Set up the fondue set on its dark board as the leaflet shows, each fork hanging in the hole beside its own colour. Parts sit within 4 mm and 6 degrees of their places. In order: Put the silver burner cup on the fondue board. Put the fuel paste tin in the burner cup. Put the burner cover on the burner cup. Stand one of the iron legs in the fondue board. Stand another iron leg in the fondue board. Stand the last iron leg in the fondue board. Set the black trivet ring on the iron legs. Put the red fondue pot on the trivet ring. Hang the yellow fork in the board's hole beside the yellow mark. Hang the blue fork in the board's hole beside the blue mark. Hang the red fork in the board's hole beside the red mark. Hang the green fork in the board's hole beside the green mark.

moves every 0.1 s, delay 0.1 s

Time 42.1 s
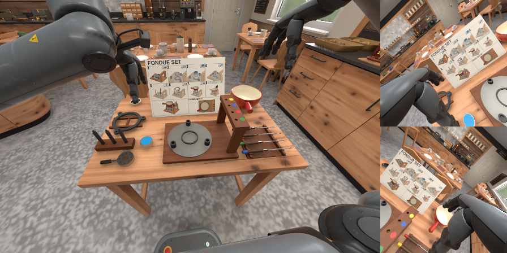C545 R563534353500600500487500599096t517487622i529606624m506607625r482607621e615541276 L456553341500600501513501401096t517513622i529394623m506393625r482393621e385539273

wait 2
Lr501511501
Lr504542495
Lr505564469
Lr504554450
Lr502527455
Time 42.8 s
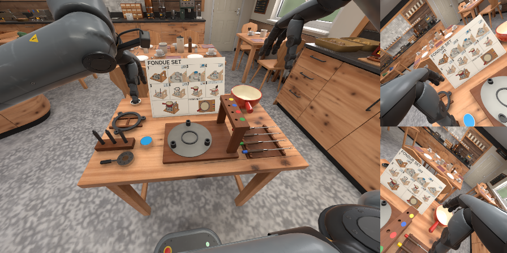C545 R563534353500600500487500599096t517487622i529606624m506607625r482607621e615541276 L456553341500600501513501401096t517513622i529394623m506393625r486433616e385539273

hold
Lr500501492
Lm500501500r500499494
L496505504500501500500t500494502i499506501m500506500r500499496
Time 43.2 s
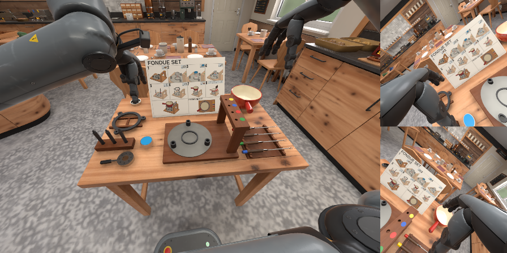C545 R563534353500600500487500599096t517487622i529606624m506607625r482607621e615541276 L456553341500600501513501401096t517513622i529394623m506393625r487460571e385539273

L491512512500502500500t500489502i499511501m500512500
L485520520500503500500t500488502i499507501m500511500
L479527527500504500500t500495500i500505500m500505500
L476532531500505500500t500497500i500503500m500503500
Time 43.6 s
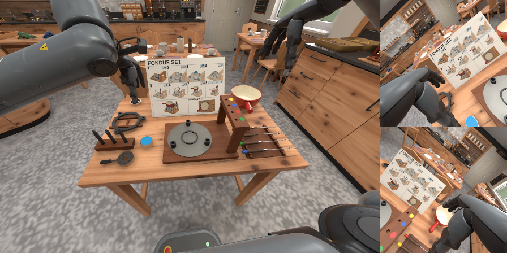C545 R563534353500600500487500599096t517487622i529606624m506607625r482607621e615541276 L452557346500600501511501401084t517503624i528403625m506403625r487460567e384542272

L475534533500505500500t500498500m500502500r500500499
L475533533500505500500t500487502i499507501m500508500r500500497
L475533533501505499500t500497500i500502500m500502500r500500499
L475534533501505499500t500502499i500499500m500499500r500500501
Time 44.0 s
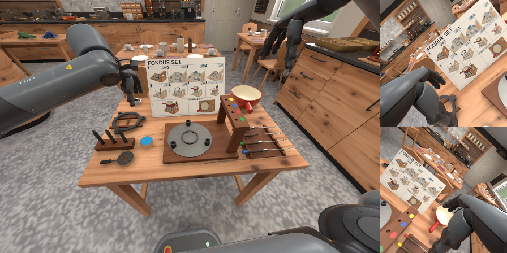C545 R563534353500600500487500599096t517487622i529606624m506607625r482607621e615541276 L441572360499600500503500400075t517499624i528407625m506407625r487459566e383549271

L475533533501505500500e503510505
L476533532500505500500e505510506
L477531530500505500500
L481526525501504500500
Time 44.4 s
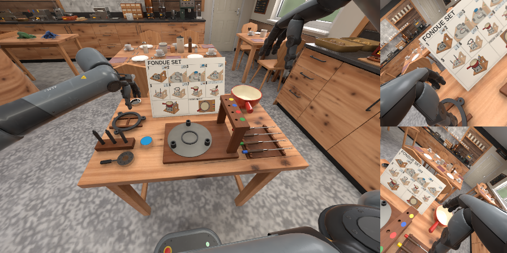C545 R563534353500600500487500599096t517487622i529606624m506607625r482607621e615541276 L430586375500600500495500400077t517500623i528406625m506406625r487459567e384554273

L487518519501503500500
L492510511
hold
hold
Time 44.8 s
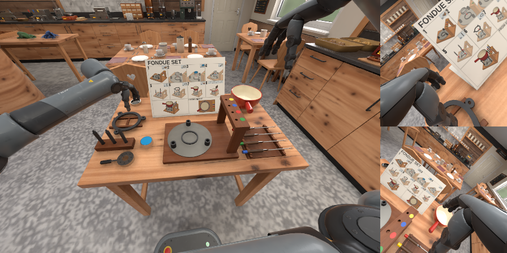C545 R563534353500600500487500599096t517487622i529606624m506607625r482607621e616541276 L424595383500600500490500400078t517501623i528406625m506406625r487459567e387558276

hold
L500500500
B505500500
B518500500
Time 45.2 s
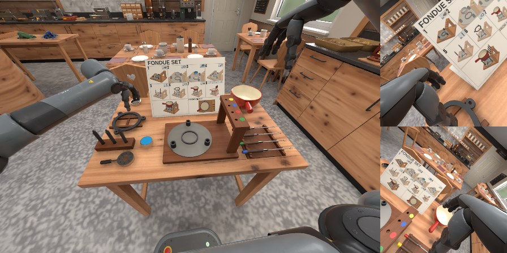C545 R563534353500600500487500599096t517487622i529606624m506607625r482607621e615541276 L424595384500600500490500400078t517501623i528406625m506406625r487459567e387558276

B534500500
B543500500
B543500500
B535500500
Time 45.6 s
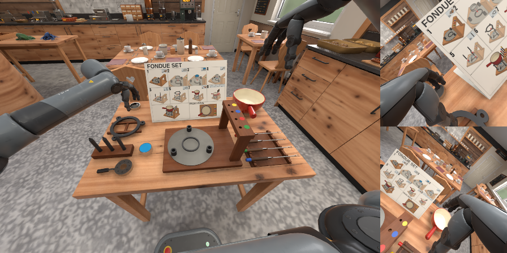C545 R563534353500600500487500599096t517487622i529606624m506607625r482607621e615541276 L424595384500600500490500400078t517501623i528406625m506406625r487459567e387558276

B520500500
hold
hold
hold
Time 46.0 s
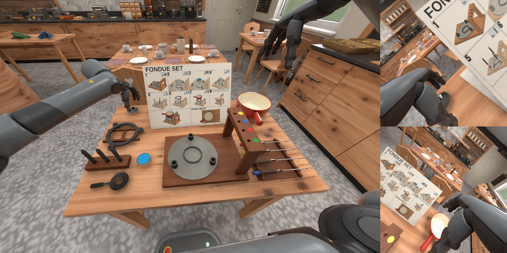C545 R563534353500600499487501599096t517487622i529606623m506607625r482607621e616541275 L424596383500600499490499400078t517501623i528406625m506406625r487459567e387558275

hold
hold
hold
hold
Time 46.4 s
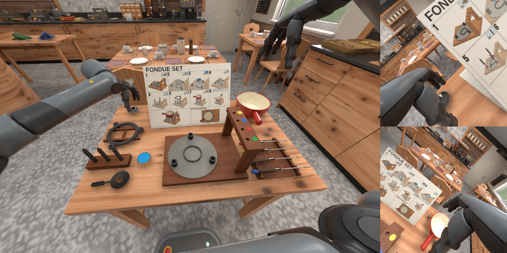C545 R563534353500600500487500599096t517487622i529606623m506607625r482607621e615541275 L424595384500600500490500400078t517501623i528406625m506406625r487459567e387558275

hold
hold
L499501501
L496505505500501500500
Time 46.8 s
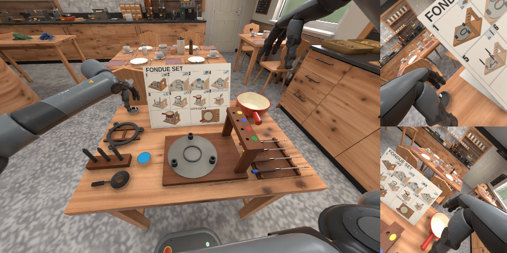C545 R563534353500600500487500599096t517487622i529606623m506607625r482607621e615541276 L424595384500600500490500400078t517501623i528406625m506406625r487459567e387558276

L492511510500502500500
L488517516500503500500
L484521521500503500500
L483522522500503500500
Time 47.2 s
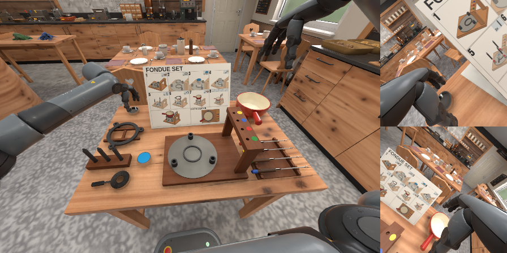C545 R563534353500600500487500599096t517487622i529606623m506607625r482607621e615541276 L421599388500600500488500401078t517501623i528406625m506406625r487459567e389560278

L485520519501503500500
L489514514501502500500
L492509510
L496504505
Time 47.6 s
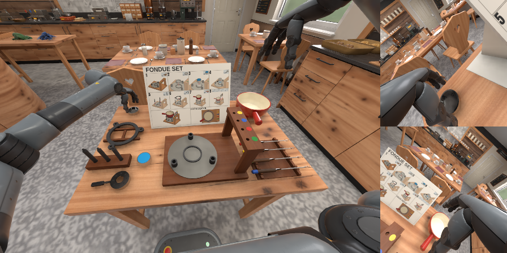C545 R563534353500600500487500599096t517487622i529606623m506607625r482607621e615541276 L414608396500600500483500401078t517501623i528406625m506406625r487459567e395563283

L499502501500501500500
hold
hold
hold
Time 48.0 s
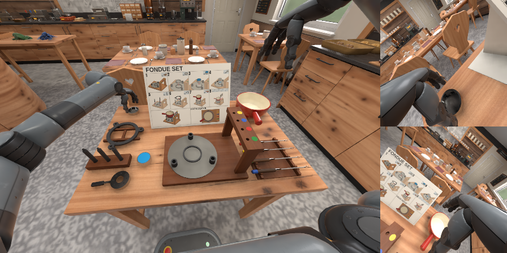C545 R563534353500600500487500599096t517487622i529606623m506607625r482607621e615541276 L413609398500600500482500402078t517501623i528406625m506406625r487459567e397564285

L500508500
L499516501
L500519501
L500516501
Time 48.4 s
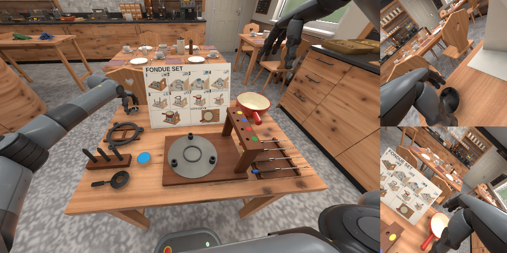C545 R563534353500600500487500599096t517487622i529606623m506607625r482607621e615541276 L413614398500600500482500402078t517501623i528406625m506406625r487459567e397565285

L500509500
hold
hold
Lt500496500i500502500m500503500
Lt500494500i500504500m500505500
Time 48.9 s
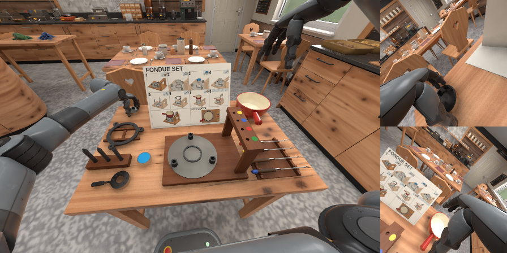C545 R563534353500600500487500599096t517487622i529606623m506607625r482607621e615541276 L413617398500600500482500402078t517501623i528406625m506406625r487459567e398567285

Lt500494500m500505500
Lt500494500i500504500m500505500
Lt500494500i500504500m500505500
Lt500494500i500504500m500505500
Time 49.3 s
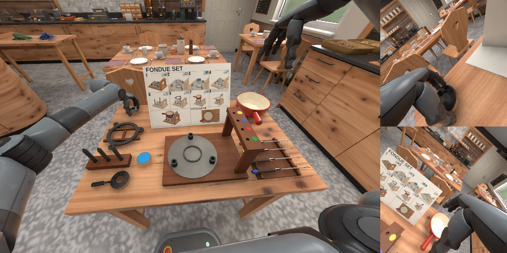C545 R563534353500600500487500599096t517487622i529606623m506607625r482607621e615541276 L413617398500600500483500402066t517494623i527411625m506412625r487459567e398567285

Lt500495500i500504500m500505500
Lt499500500i500504500m500500499
Li500499500m500499500
Lt500493500i500501500m500503500r500500499
Lt501486500i500504500m500506500r500500497
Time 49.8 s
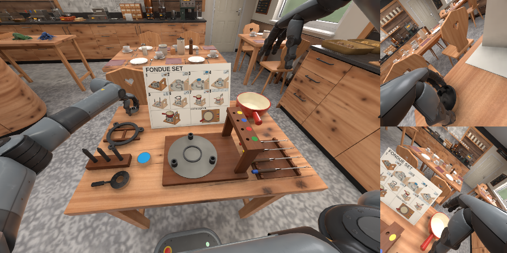C545 R563534353500600500487500599096t517487622i529606623m506607625r482607621e615541276 L413617398500600500483500402062t517492623i527414625m506414624r487459567e398567285

Lt502482499i499508500m500509499
Lr500500497
Li499509500m500510499r500500497
Lr500500497
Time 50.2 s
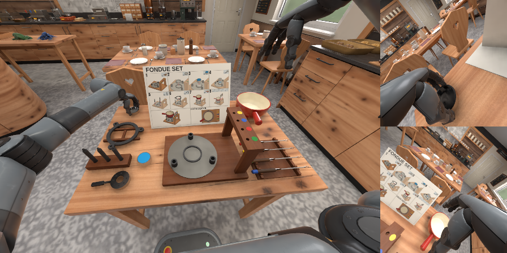C545 R563534353500600500487500599096t517487622i529606623m506607625r482607621e615541276 L413617398500600500483500402059t517489624i527414625m506414625r487459564e398567285

Lr500500497
Lr500500497
L500498500
L500489498r500499497
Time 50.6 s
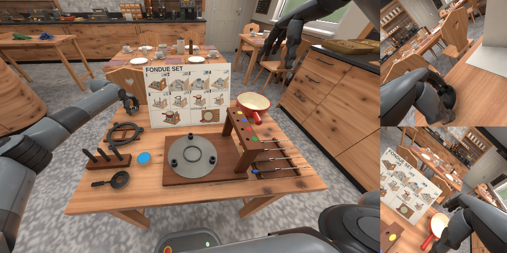C545 R563534353500600500487500599096t517487622i529606623m506607625r482607621e615541276 L413617398500600500483500402058t517490624i527415625m506415625r487459560e398567285

L502480494500502500500
L507479482500508500500e483490488
L512483469500515500500r500499499e475491478
L514488461500518500500
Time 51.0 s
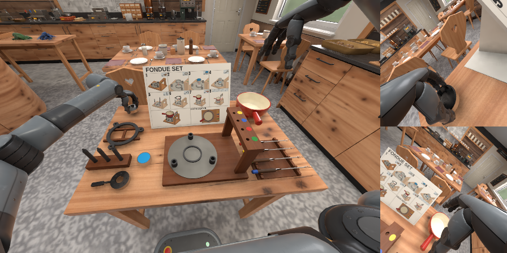C545 R563534353500600500487500599096t517487622i529606623m506607625r482607621e615541276 L415610394500600500477500403058t517490624i527415625m506415625r487458558e394564282

L515492460500518500500
L517495460500518499500
L519496461499518499500
L523497461499518500500
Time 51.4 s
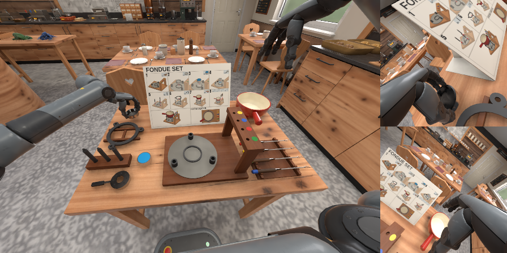C545 R563534353500600500486500599096t517487622i529606623m506607625r482607621e616541276 L421607378500600501452501412058t517490624i527415625m506415625r486458557e383562271

L527497462499518500500
L533497462499518499500e492495487
L537497463499518499500e494495490
L540497465499517499500e497497495
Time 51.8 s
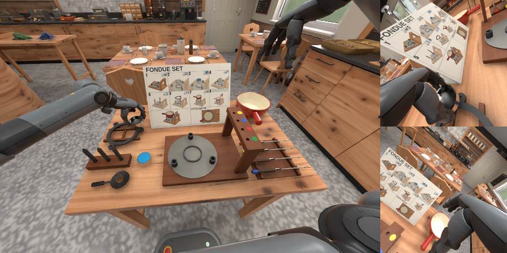C545 R563534353500600500486500599096t517487622i529606623m506607625r482607621e616541276 L433605361500600501430500428058t517490624i527415625m506415625r486458557e379561263

L542497468499516500500
L543497471499515500500
L545498472500514499500
L546498474500514499500
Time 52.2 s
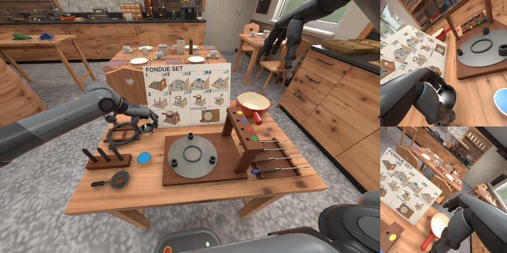C545 R563534353500600500487500599096t517487622i529606623m506607625r482607621e615541276 L451604347499600500415499447058t517490624i527415625m506415625r486458557e378560263

L546497475499513500500
L546497476499512500500
L546498476500512499500
L546498477500512499500
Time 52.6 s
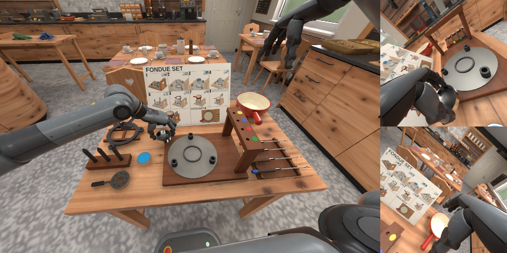C545 R563534353500600500487500599096t517487622i529606623m506607625r482607621e615541276 L472603335499600500406499465058t517490624i527415625m506415625r486458557e383563269

L546498477500512500500e519504523
L544500477500512500500e520503522
L540502479500511499500
L529506485500508499500
